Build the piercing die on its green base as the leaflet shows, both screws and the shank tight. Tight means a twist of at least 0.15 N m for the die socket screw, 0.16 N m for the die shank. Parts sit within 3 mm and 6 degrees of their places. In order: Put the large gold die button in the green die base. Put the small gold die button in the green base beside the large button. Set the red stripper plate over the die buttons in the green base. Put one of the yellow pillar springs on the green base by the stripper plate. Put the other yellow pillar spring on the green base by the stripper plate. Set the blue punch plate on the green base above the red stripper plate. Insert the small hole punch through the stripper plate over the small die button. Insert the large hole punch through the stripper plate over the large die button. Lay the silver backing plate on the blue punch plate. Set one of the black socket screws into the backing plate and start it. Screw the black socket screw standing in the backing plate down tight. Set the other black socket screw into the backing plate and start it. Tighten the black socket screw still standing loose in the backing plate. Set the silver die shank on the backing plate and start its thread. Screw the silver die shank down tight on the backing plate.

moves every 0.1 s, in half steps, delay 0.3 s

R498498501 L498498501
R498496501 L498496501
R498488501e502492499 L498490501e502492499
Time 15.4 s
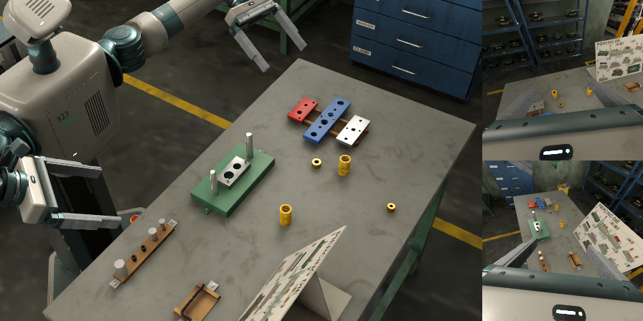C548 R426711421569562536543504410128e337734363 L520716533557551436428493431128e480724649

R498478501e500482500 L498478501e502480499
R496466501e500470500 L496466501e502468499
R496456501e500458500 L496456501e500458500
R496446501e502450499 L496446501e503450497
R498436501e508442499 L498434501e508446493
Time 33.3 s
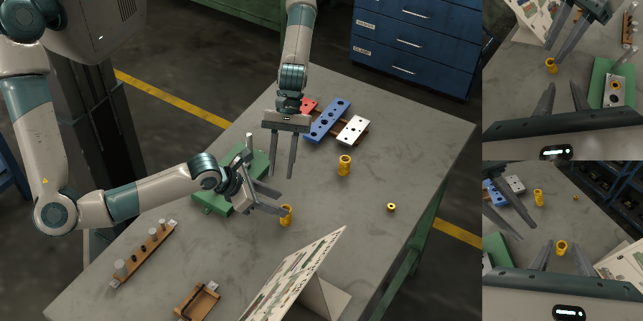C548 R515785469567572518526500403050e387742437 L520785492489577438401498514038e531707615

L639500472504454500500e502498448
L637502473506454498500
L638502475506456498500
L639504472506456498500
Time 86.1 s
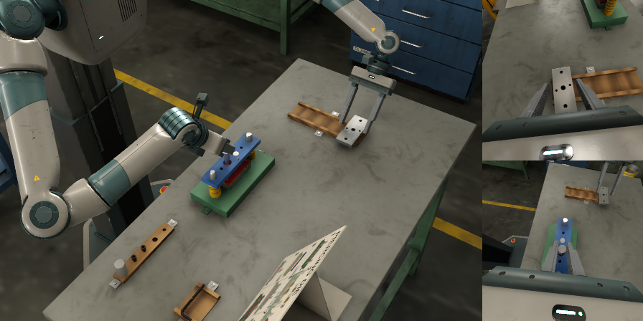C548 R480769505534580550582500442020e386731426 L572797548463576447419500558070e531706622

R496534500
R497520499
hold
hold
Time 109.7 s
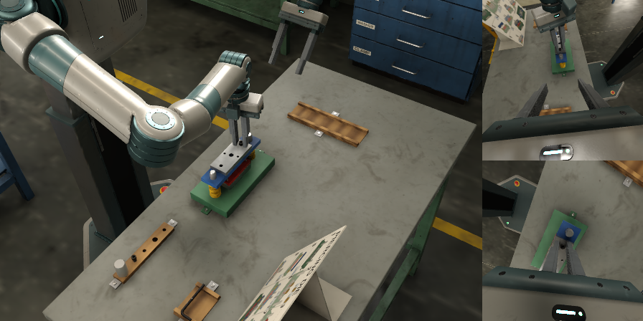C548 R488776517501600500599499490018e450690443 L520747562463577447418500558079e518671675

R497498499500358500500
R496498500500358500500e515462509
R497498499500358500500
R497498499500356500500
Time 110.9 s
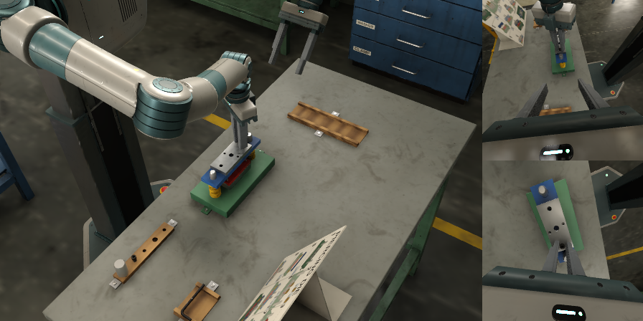C548 R488776517500600500447500585018e455675446 L520747562463577447418500558079e518671675

hold
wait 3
R497498499500546500500
R497498499500590500500e496516498
R497498499500626500500
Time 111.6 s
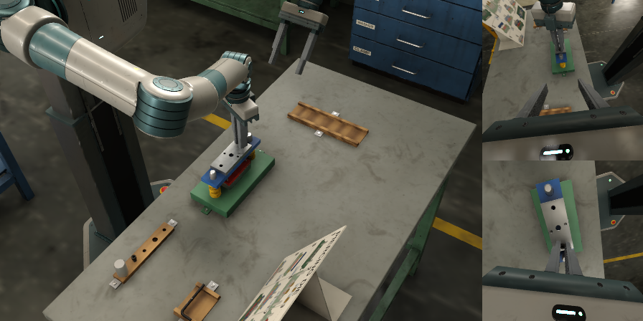C548 R488776517500600500445500584012e455675446 L520747562463577447418500558079e518671675

R497498499500638500500
R497498499500642500500
R497498499500642500500
R497498499500642500500
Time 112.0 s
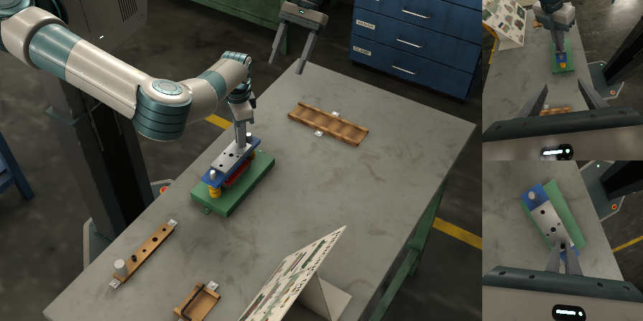C548 R488776517499600500490500599012e454678445 L520747562463577447418500558079e518671675

R497498499500644500500
R497498499499644498500
R497498499499644498500e489534498
R497498499500642500500
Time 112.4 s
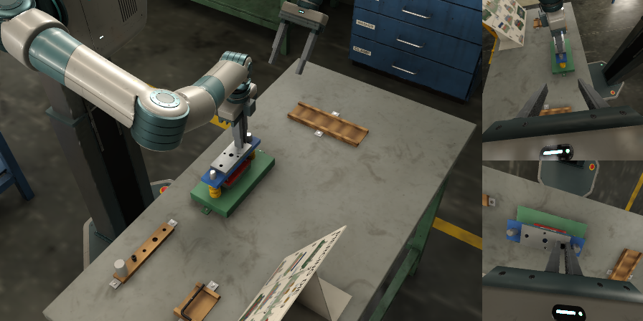C548 R488776517500600500564500577012e452684444 L520747562463577447418500558079e518671675

R497498499500642500500
R496498498500642500500
R496498498500644500500
R496498498500644500500
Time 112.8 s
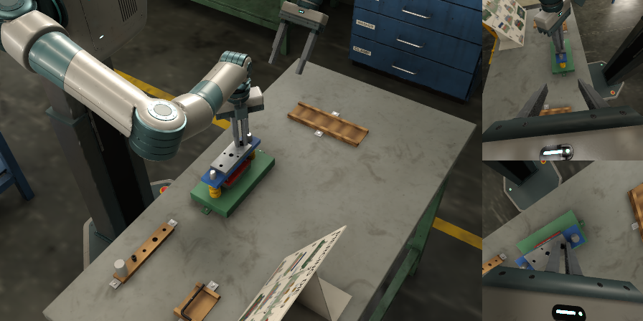C548 R488776517500600500600500507012e450689443 L521747562463577447418500558079e518671675

R496498498500644500500
R494498499500642500500e486542504
R494498499500642500500
R494498499500642500500
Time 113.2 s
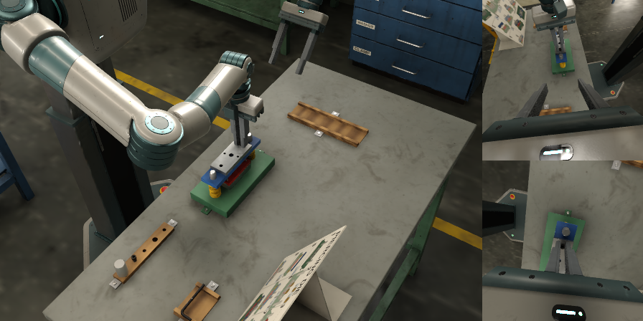C548 R488776517500600500574500433012e447697443 L521747562463577447418500558079e518671675

R494498499500644500500
R494498499500644500500
R496498500500644500500
R496498500500642500500
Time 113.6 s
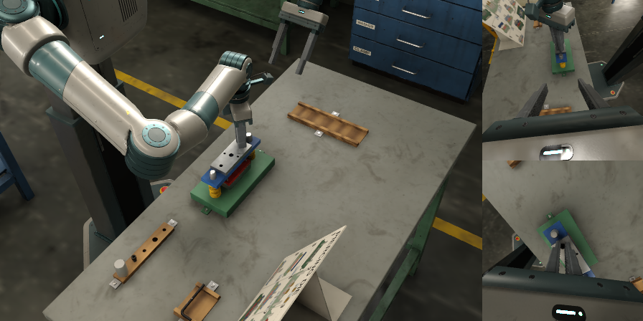C548 R488776517500600500503500400012e444704444 L521747562463577447418500558079e518671675

R496498500500642500500e485548517
R496498500500642500500
R496498500500636500500
R496498500500598500500
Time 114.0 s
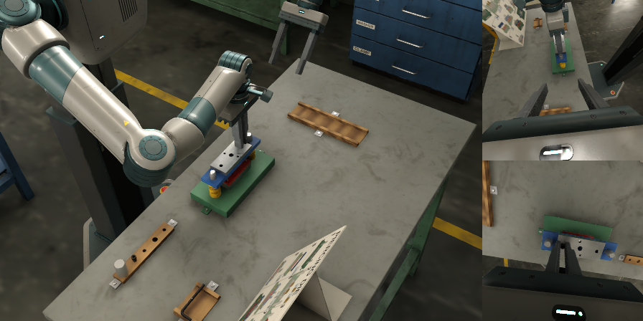C548 R488776517500600500430500429012e441713446 L521747562463577447418500558079e518671675

R496498500500556500510
R496498500500522500507
hold
hold
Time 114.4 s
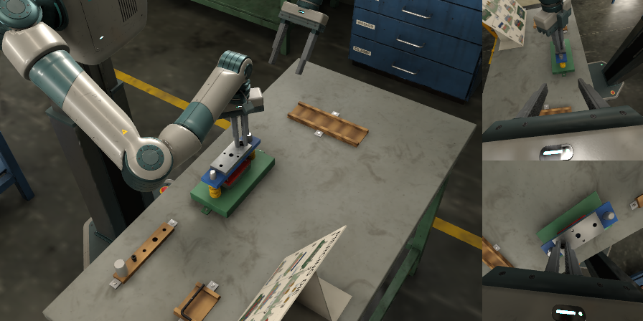C548 R488776517500600500401500490012e439719449 L521747562463577447418500558079e518671675

R497498499500492500500
R497498499500454500500
R497498499500410500500
R497498499500378500500
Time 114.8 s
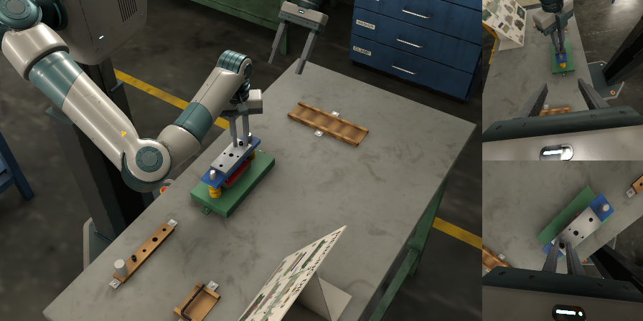C548 R488776517500600500400500495019e439720449 L520747562463577447418500558079e518671675

R497498499500364500500
R497498499500360500500
R497498499501358502500
R497498499501356502500
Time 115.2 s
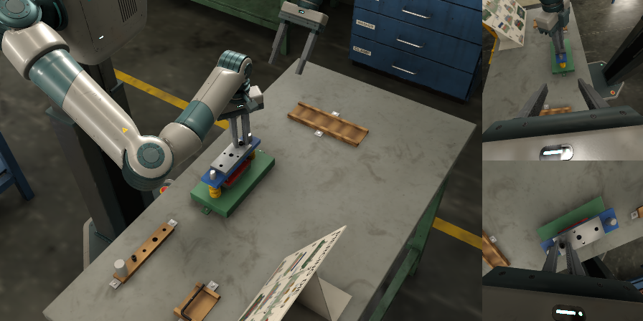C548 R488776517500600499414500450019e441713446 L520747562463577447418500558079e518671675

R497498499501356502500
R497498499502356499500e520444490
R497498499502358499500
R497498499502358499500
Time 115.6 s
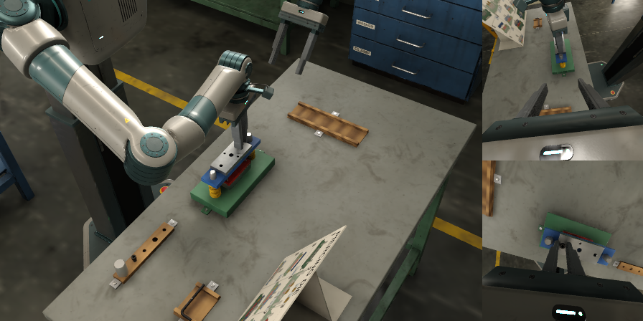C548 R488776517500600499476499403019e445705444 L520747562463577447418500558079e518671675

R497498499500358500500
R497498499500356500500
R497496499500356500500
R497496499500356500500
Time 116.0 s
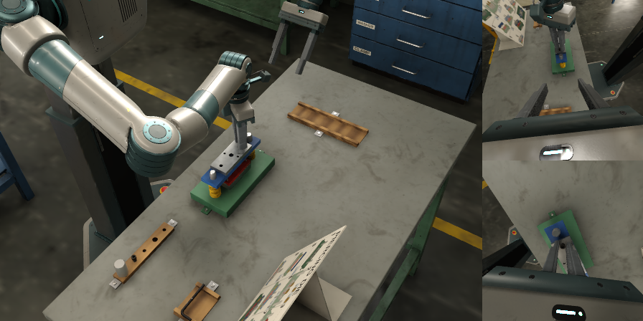C548 R488776517500600500553500415019e447696443 L520747562463577447418500558079e518671675

R497498499500358500500
R497498499500358500500
R497498499500358500500
R497498499500356500500
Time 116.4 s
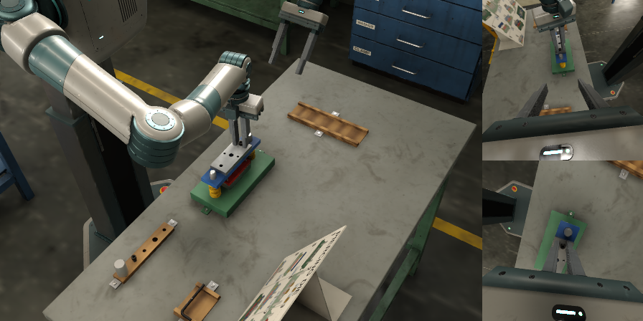C548 R488776517501600500598499480019e450690443 L520747562463577447418500558079e518671675

R497498499500356500500
R496498500500356500500
R497498499500358500500
R496498498498358501500
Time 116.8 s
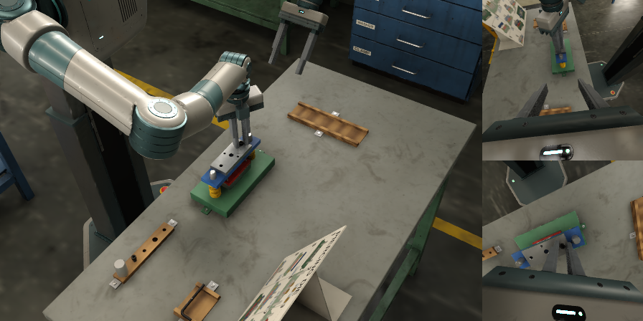C548 R488776517500600500582499557019e452684444 L520747562463577447418500558079e518671675

R497498499500358500500e516462514
R496498498500356500500
R497498499500364500500
R496498500500402500500
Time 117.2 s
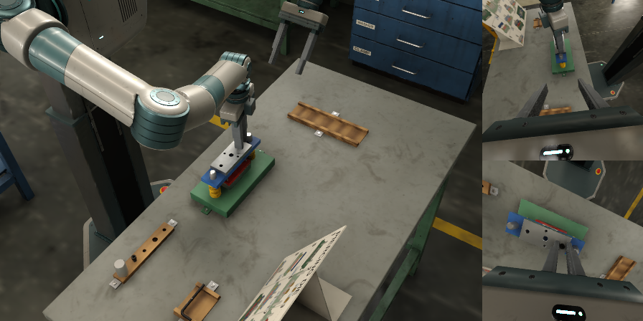C548 R488776517500600500516500599019e454678445 L520747562463577447418500558079e518671675

R497498499500446500500
hold
R497498499500494500482
hold
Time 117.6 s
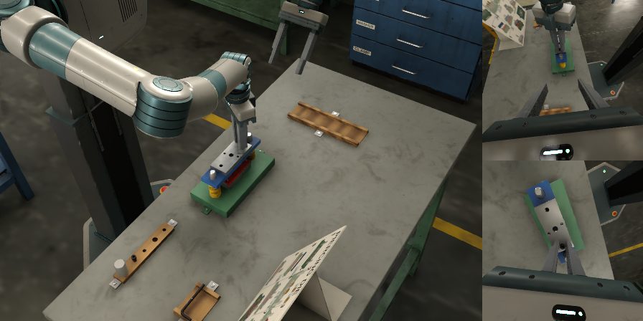C548 R488776517500600500450500586019e455674446 L520747562463577447418500558079e518671675

hold
hold
hold
hold
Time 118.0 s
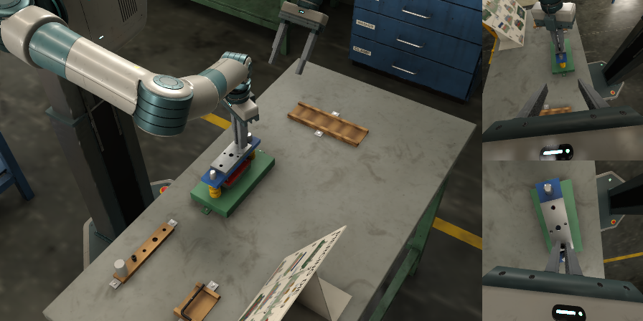C548 R488776517500600500445500584012e456674446 L520747562463577447418500558079e518671675

R497498499500544500500
R497498499500590500500
R497498499500626500500
R497498499500638500500
R497498499500642500500
R497498499500642500500
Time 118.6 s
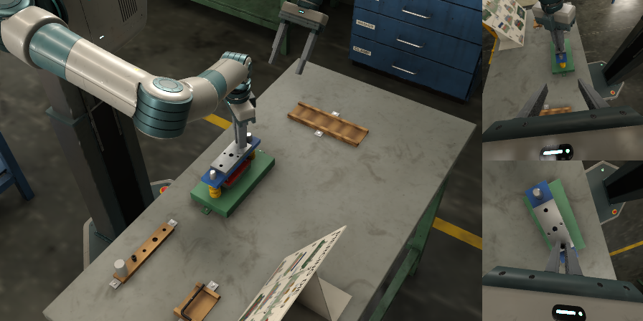C548 R488776517500600500480500598012e455676445 L520747562463577447418500558079e518671675

R497498499500644500500e490532495
R497498499500644500500
R497498499500644500500
R497498499500642500500
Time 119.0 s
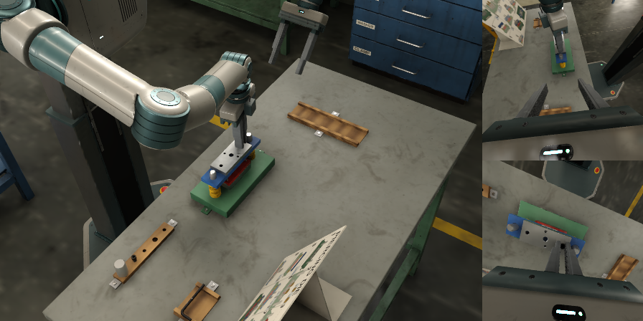C548 R488776517500600500556500583012e453682444 L520747562463577447418500558079e518671675

R497498499500642500500
R497498499500642500500
R497498499500644500500
R497498499500644500500
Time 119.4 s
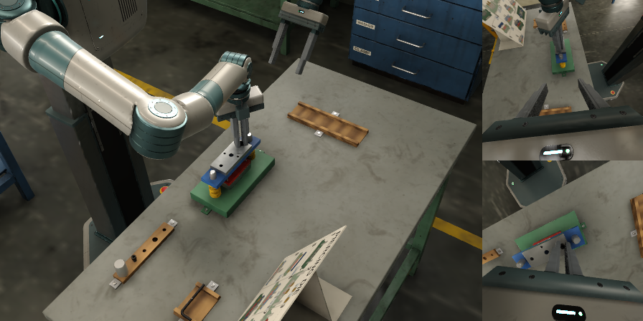C548 R488776517500600500599500517012e451688443 L520747562463577447418500558079e518671675

R496498498500644500500e487540501
R496498498500642500500
R494498499500642500500
R494498499500642500500
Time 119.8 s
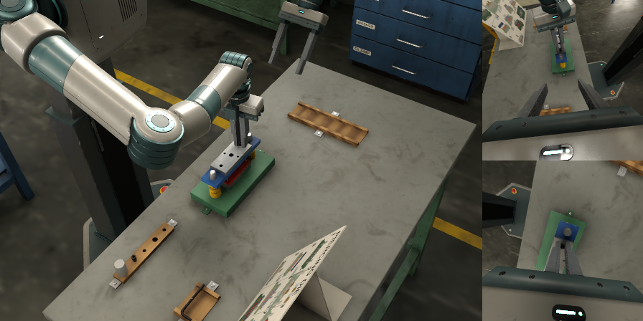C548 R488776517500600500580500440012e448695443 L520747562463577447418500558079e518671675

R496498500500644500500
R496498500500644500500
R496498500500644500500
R496498500500642500500e484546513
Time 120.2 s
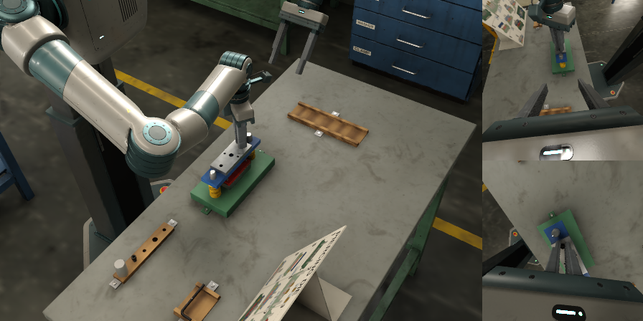C548 R488776517500600500513500401012e445702444 L521747562463577447418500558079e518671675

R496498500500642500500
R496498500500642500500
R496498500500644500500
R496498500500636500500
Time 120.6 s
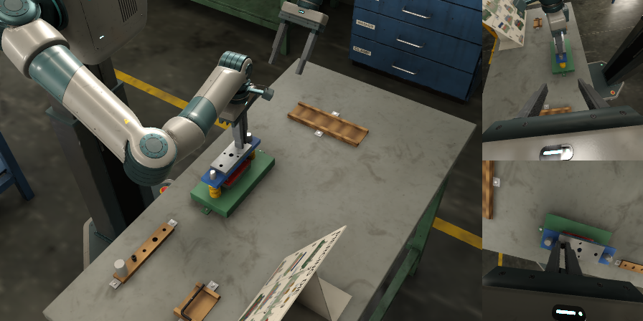C548 R488776517500600500437500422012e442710445 L521747562463577447418500558079e518671675

R496498500500598500500
R496498500500554500510
R496498500500520500507
R497498499500506500500
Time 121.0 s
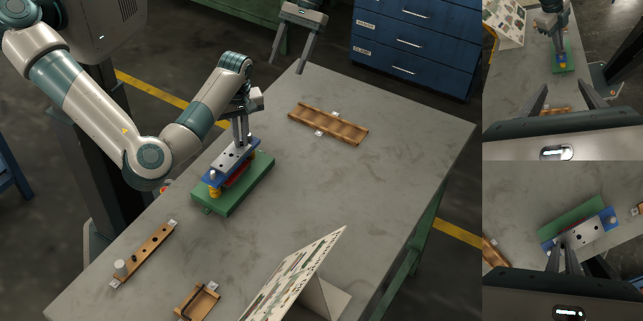C548 R488776517500600500401500486012e439718448 L521747562463577447418500558079e518671675

hold
R497498499500492500500
R497498499500454500500
R497498499500412500500
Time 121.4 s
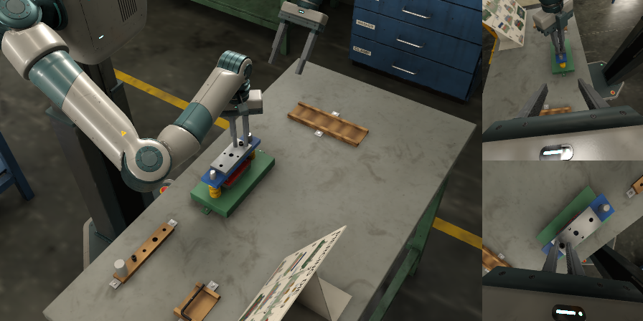C548 R488776517500600500400500495019e439719449 L520747562463577447418500558079e518671675

R497498499500378500500
R497498499500364500500
R497498499500360500500e524440482
R497498499500358500500
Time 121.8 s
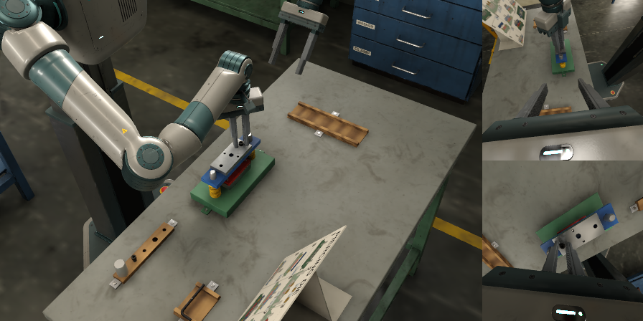C548 R488776517500600499409500458019e440715447 L520747562463577447418500558079e518671675

R497498499500356500500
R497498499501356502500
R497498499501356502500
R497498499501358502500
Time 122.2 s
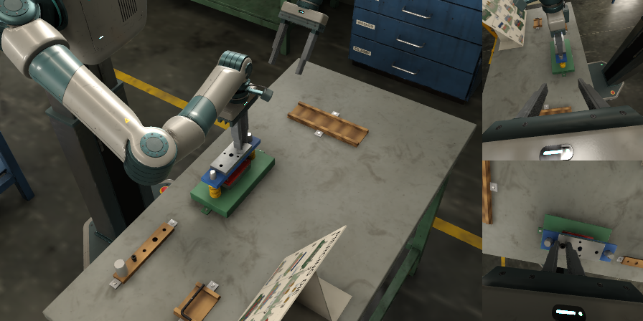C548 R488776517500600499466499406019e444706445 L520747562463577447418500558079e518671675

R497498499502358499500
R496498500502358499500
R497498499502358499500
R497498499500356500500
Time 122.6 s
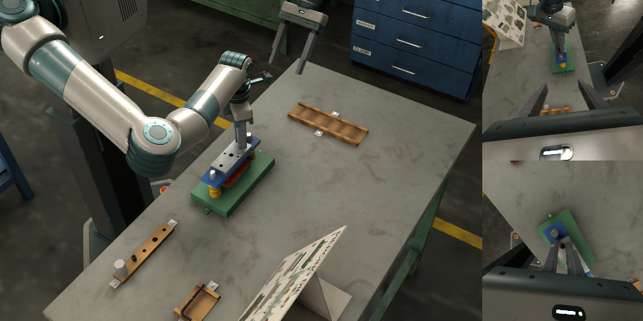C548 R488776517500600499545500411019e447698444 L520747562463577447418500558079e518671675

R497496499500356500500
R497498499500356500500
R496498498500358500500
R496498498500358500500e516458506
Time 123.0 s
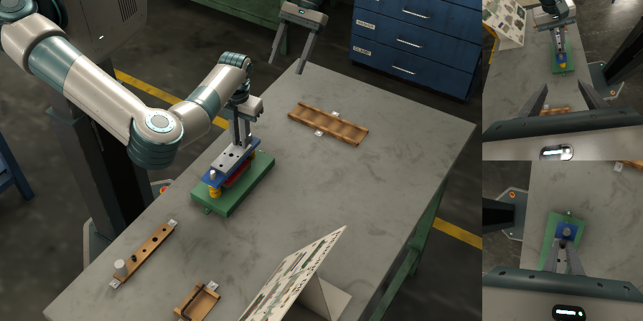C548 R488776517501600500596499470019e449692443 L520747562463577447418500558079e518671675

R497498499500358500500
R497496499500356500500
R496498500498356501500
R497498499500356500500
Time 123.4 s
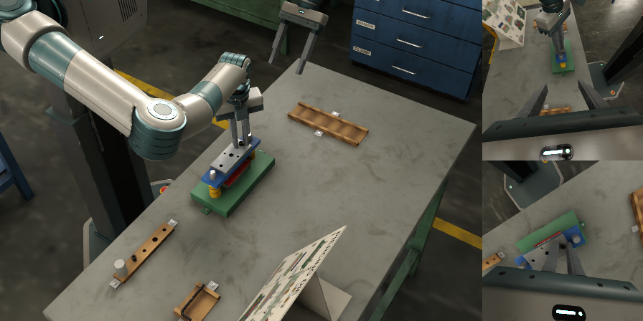C548 R488776517501600500588499548019e451685443 L520747562463577447418500558079e518671675

R497498499500358500500
R497498499500358500500
R497498499500358500500
R497498499500364500500
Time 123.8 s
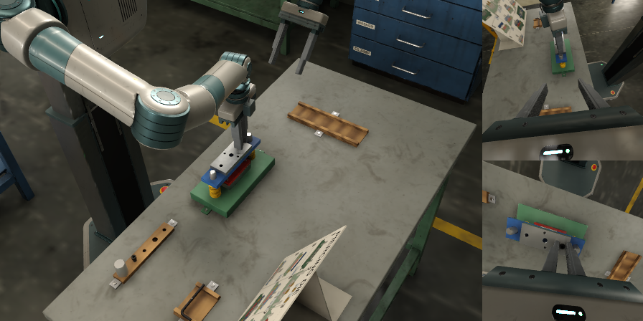C548 R488776517500600500526500597019e454679445 L520747562463577447418500558079e518671675

R497498499500402500500
R497498499500444500500
hold
R497498499500494500482
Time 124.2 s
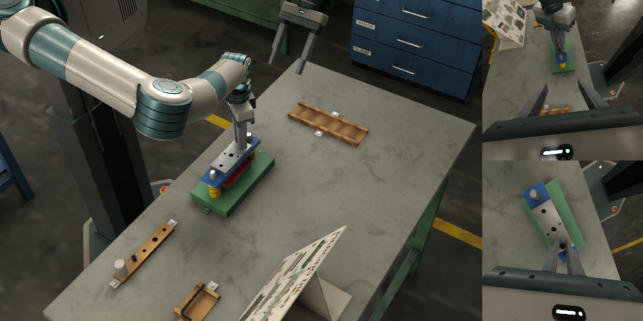C548 R488776517500600500453500588019e455675446 L520747562463577447418500558079e518671675

hold
hold
hold
hold
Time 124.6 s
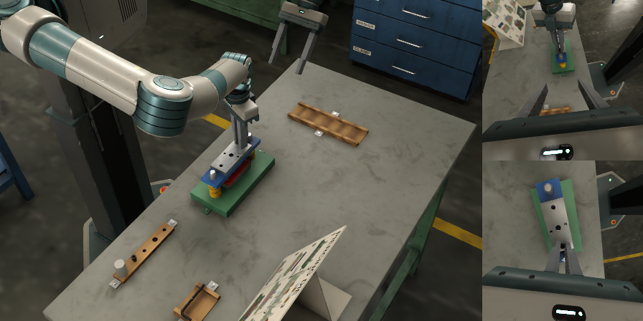C548 R488776517500600500445500584012e455674446 L520747562463577447418500558079e518671675

hold
R497498499500544500500e500502500
R497498499500588500500
R497498499500622500500
R497498499500634500500
R497498499500638500500
R497498499500640500500
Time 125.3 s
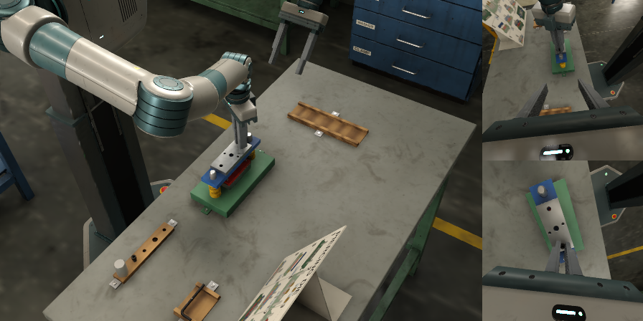C548 R488776517500600500470500595012e455676446 L520747562463577447418500558079e518671675

R497498499500640500500
R497498499500640500500
R497498499500638500500
R497498499500638500500
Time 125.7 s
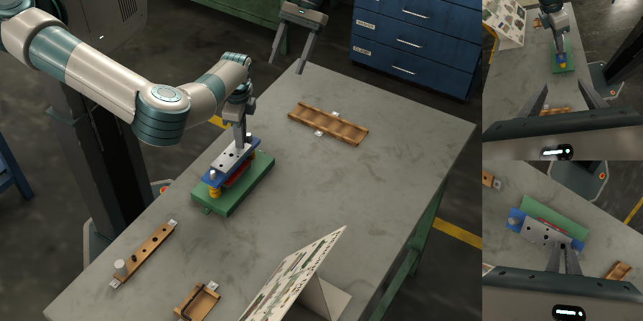C548 R488776517500600500545500589012e453681444 L520747562463577447418500558079e518671675

R497498499500638500500e489534498
R497498499500640500500
R497498499500640500500
R497498499500640500500
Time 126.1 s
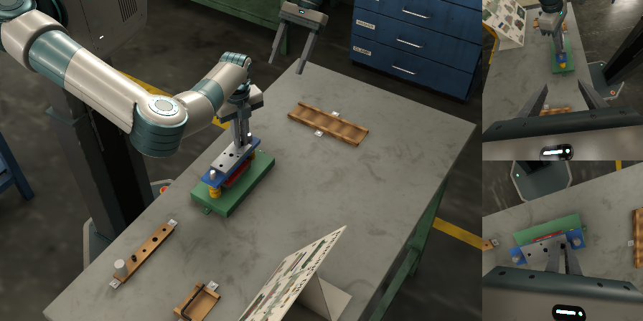C548 R488776517500600500595500531012e451687443 L520747562463577447418500558079e518671675

R496498500500640500500
R496498500500638500500
R496498500500638500500
R496498500500638500500e485540503
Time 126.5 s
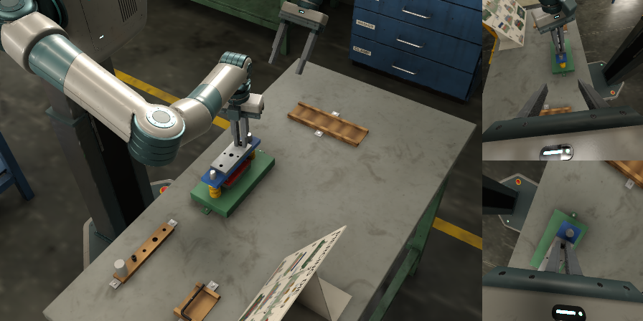C548 R488776517500600500589500455012e449694443 L520747562463577447418500558079e518671675

R496498500500640500500
R496498500500640500500
R496498500500640500500
R496498500500638500500
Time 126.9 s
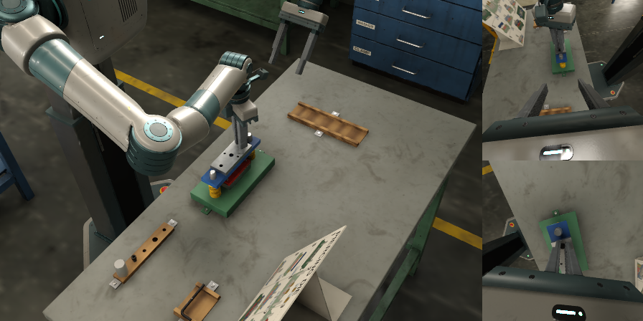C548 R488776517500600500532500405012e446700444 L521747562463577447418500558079e518671675

R496498500500638500500
R496498500500638500500
R496498500500640500500
R496498500500634500500e484546515
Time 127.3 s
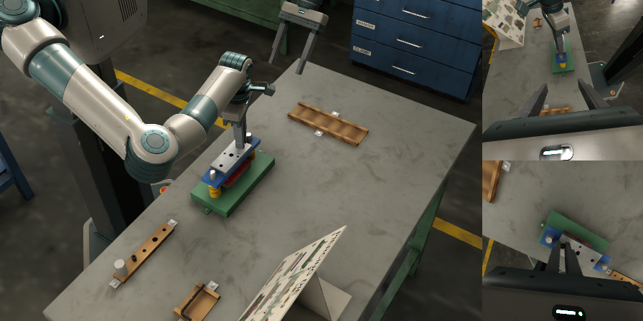C548 R488776517500600500455500411012e443708445 L521747562463577447418500558079e518671675

R497498499500598500500
hold
hold
hold
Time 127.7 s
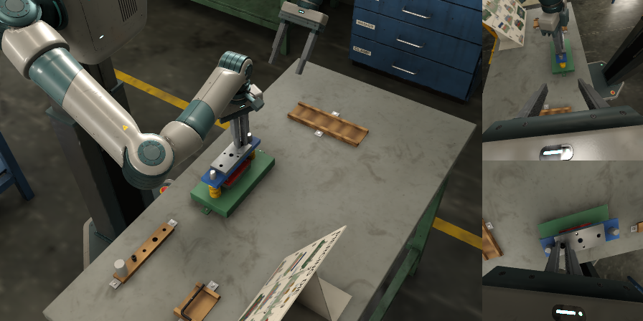C548 R488776517500600500406500466013e440716447 L520747562463577447418500558079e518671675

hold
hold
R496498498500500500510
R496498498500500500508
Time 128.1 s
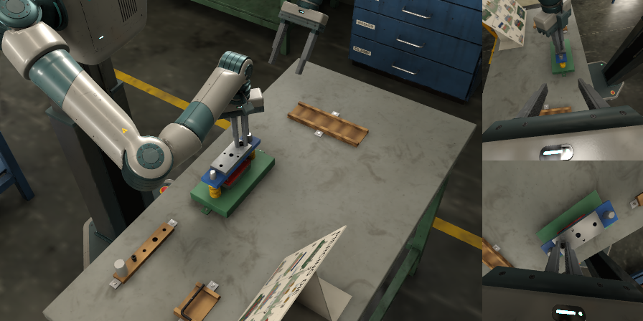C548 R488776517500600500402500480012e440717448 L520747562463577447418500558079e518671675

hold
hold
hold
hold
R490484492499490498500
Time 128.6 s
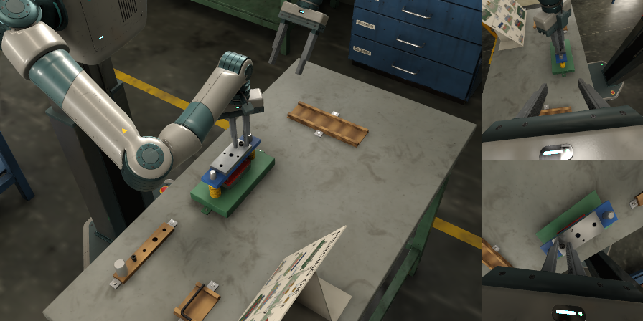C548 R488776517500600500402500481020e440717447 L520747562463577447418500558079e518671675

R481472481499474498500
R461466458500442500500
R441472438500414500500
R427480424501394502500
R423486419500384500500
R423490419501382502500
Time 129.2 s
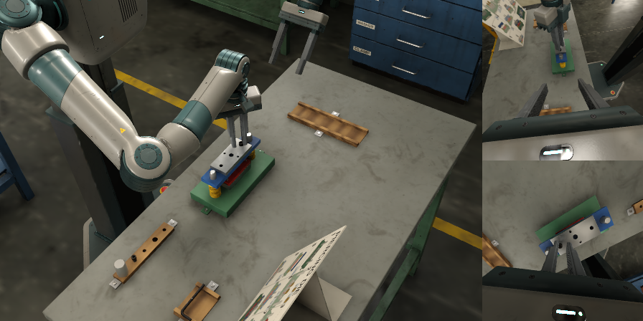C548 R485772513500600500407500463020e437712441 L521747562463576447418500558079e518671675

R425492420500380500500
R423494419501380502500e423442421
R423496419500380500500e420442428
R422498417498382501500e417440430
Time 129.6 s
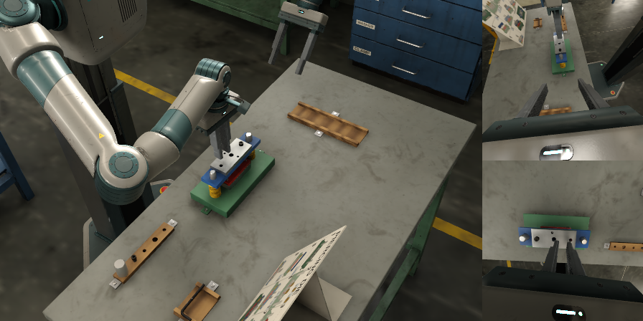C548 R473770500501600500448500414020e426704427 L520747562463577447418500558079e517671675

R422500420500382500503
R423502419500380500500
R423504419501380502500
R423506419499380503500
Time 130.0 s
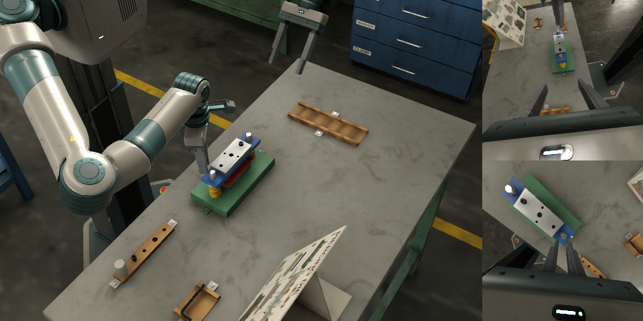C548 R461770487501600500513500401020e412695415 L520747562463577447418500558079e517671675

R423508419498380501500e399450458
R423510419500380500500e395448463
R423512419500380500500
R423514419500380500500
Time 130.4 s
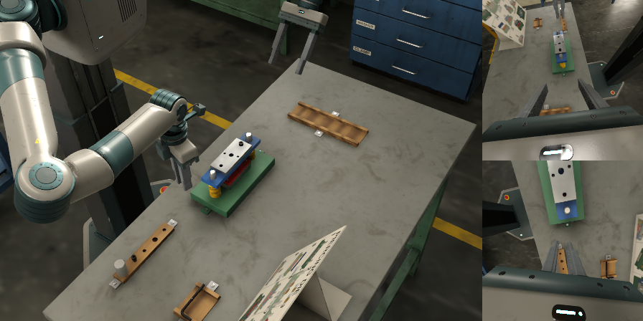C548 R449771474500600500572500431023e396687407 L520747562463577447418500558079e517671675

R423518419500380500500
R423524419500380500500
R423532419498382501500e400470493
R425542420498384501500
